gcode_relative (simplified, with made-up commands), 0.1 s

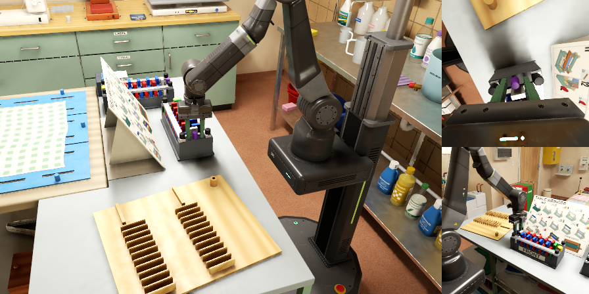R 461 -113 940, 0 0 -100, 99 -15 0, 36. Base. Camera 731 930 1630, -27 -78 -57, -95 31 3

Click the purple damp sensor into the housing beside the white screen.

G91 G1 X-1.6 Y1.8 Z17.1 A-0.1 B0.1 C0.3 S35.5
